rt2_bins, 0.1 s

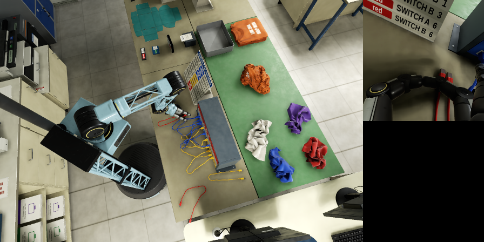R 602 -199 18, 55 -45 -70, -45 -87 20, 0, tips 0 -12 157, 30 113 166, 0 6 158, -30 116 164. Camera -26 -639 1659, 30 22 -93, 48 -88 -5

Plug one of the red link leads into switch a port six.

0 132 134 127 127 128 134 255 128 129 128 128 127 129 128 128 128 128 128 128
